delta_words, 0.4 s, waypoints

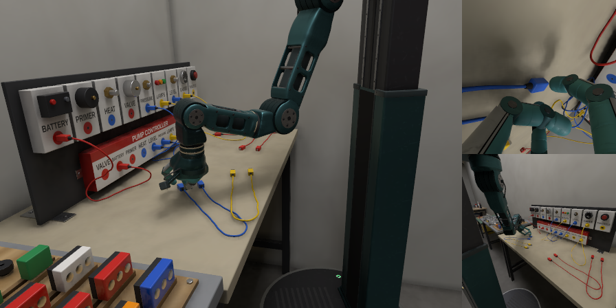R -154 346 849, -33 70 63, -31 -71 63, 33, tips 0 27 114, 20 12 152, -21 12 153. Base. Camera 372, -1 30 95, 100 5 0

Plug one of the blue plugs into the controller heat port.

R down 17 tipright 1 close 1t500500499i500500500m500500500 B500500500
